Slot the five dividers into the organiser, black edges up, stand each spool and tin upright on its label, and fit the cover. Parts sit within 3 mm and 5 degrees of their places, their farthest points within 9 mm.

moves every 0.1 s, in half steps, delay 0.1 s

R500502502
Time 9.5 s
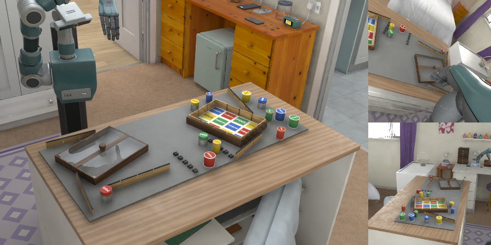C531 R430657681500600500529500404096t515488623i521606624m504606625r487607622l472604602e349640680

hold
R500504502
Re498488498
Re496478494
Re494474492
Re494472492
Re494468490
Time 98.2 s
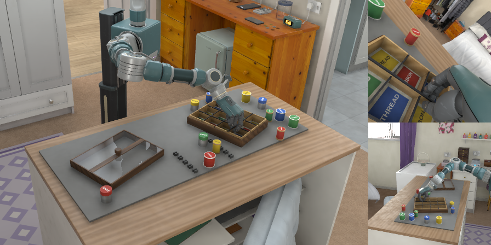C531 R556733621506600493578491439000t515540624i524553625m507553625r490543556l478542551e452671615

R496510498
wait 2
Rt501512496i498494498m499493496
Rt500505498i499497499m499497498
R498502498t500499500i501500500m500501500
R498500498t500499500i500501500
R498488498t500499500i500502500m500501500
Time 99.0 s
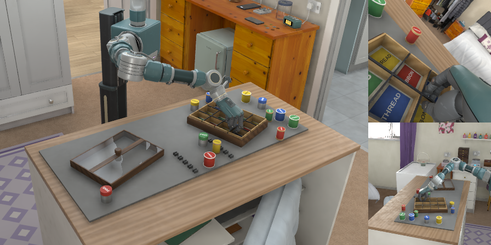C531 R556734621506600493578491439001t515538624i524554625m507554625r490543556l478542551e452670615

R498472498t500498500i500503500m500502500
R496452498t500496500i500504500m500504500
R496442498t500495500i500505500m500506500r500498504l500498504
R498446498r500499504l500499503
R498456498r500499507l501498505
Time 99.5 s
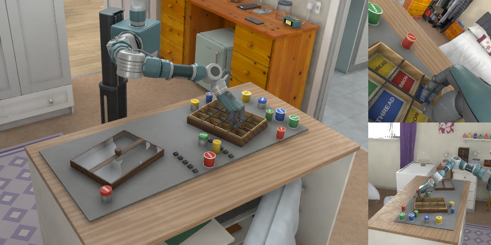C531 R556722621507600493578491439012t515533624i524560625m507560625r490541559l478541553e450667616

R498476498r500499505l500499503
Rr500499505l500500503
Rr500500502l500500503
Rr500500502l500500502
hold
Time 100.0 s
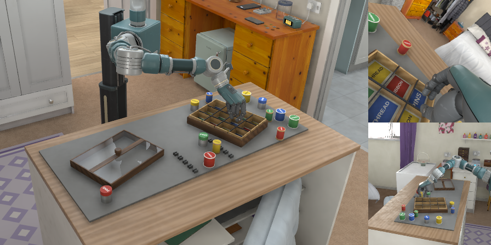C531 R556719621506600493578491439013t515533624i524561625m507561625r490541565l478540558e450666616

Rl501500501
Rt500498501i500503501
Rt500489503i499514503m499493494
Rt500474503i499529503m498482476
Rt500465499i493536498m499483461
Rt500468496i493528495m500491463l500499500
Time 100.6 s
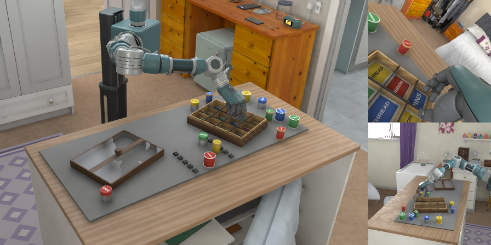C531 R556719621506600493578491439037t515514627i523584629m505546607r490540566l479540559e450666616

Ri494515496m501501476
Ri497508497m501502489
hold
hold
hold
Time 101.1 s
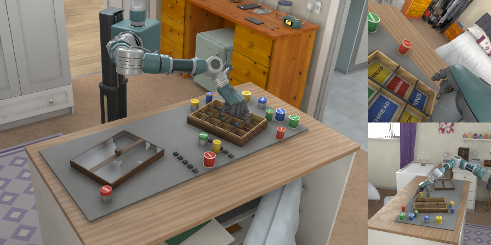C531 R556719621506600493578491439071t515488623i515606624m506544575r490540566l479539559e450666616

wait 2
R480500488502504500500t500503501i499490502
R462502479502510500500t500508501i499485502
R443504467504514502500t500511501i500484501
R433504461504516504500t500512500i500488500
R421504456506518504500t500511500i500489500e460496495
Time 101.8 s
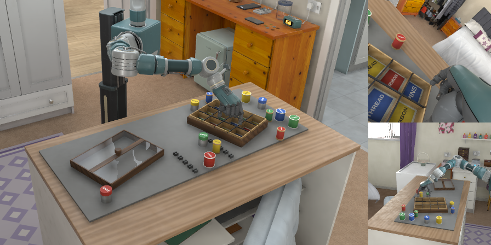C531 R548720616505600495574493433053t515498625i515589625m506544575r490540566l479539559e441667614

R415506452506520504500t500512500i500495500e452500495
R419506454506520504500t500511500i500495500e458504497
R431508460504518504500t500504500i500495500m500500499r500500499e468504499
R445508469504514504500i500498500m500499500r499500500
R459508477504510502500t500499500i500499500
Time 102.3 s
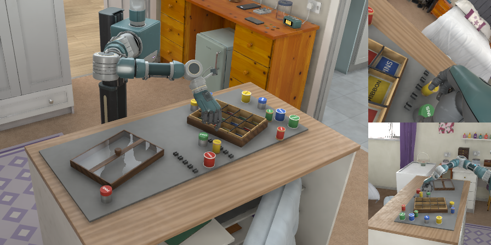C531 R528721605502600499561498421034t515512624i515578625m506544574r490540566l479539559e426671613

R478506486t501507499i501494499m500500499r500500499
R492504494t500502500i500501500m500501500r501500500
Rt500501500
hold
R498506500t500502500i500499500r499500500
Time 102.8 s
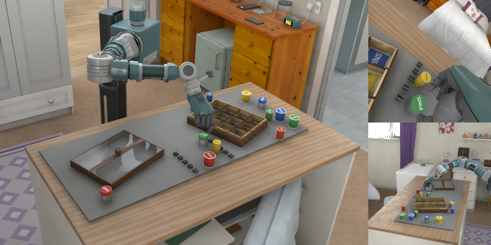C531 R524722603501600500559499419032t515514624i515579625m506544574r491540566l479539559e423672613

R498522500500500502500t500505500i500494500m500500499
R500538498t500502500i500498500m500499500
R500542498
R498536498i500502500
R498522500500500500500
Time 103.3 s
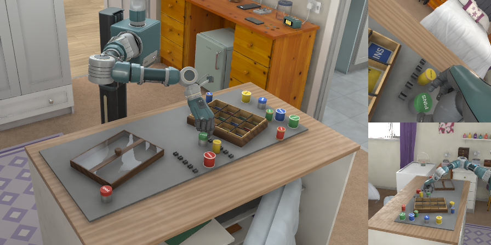C531 R525729603500600500559500419028t515517624i515577625m506543574r490540566l479539559e425674612

hold
hold
Rt500503500i500497500
Rt500505500i500495500
Rt500505500i500495500
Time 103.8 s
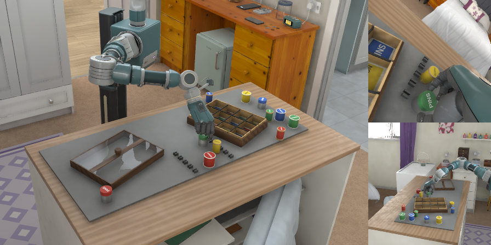C531 R525730604500600500559500419024t515519624i515574625m506543574r490540566l479539559e425674612

Rt500504500i500495500
Rt500504500i500495500
Rt500501500i500498500
R496502498t500506499i501493499m500501499r500500499
Rt501512497i502487497m500500497r500500497l500500498
Rt501516496i502484496m500500497l501500497
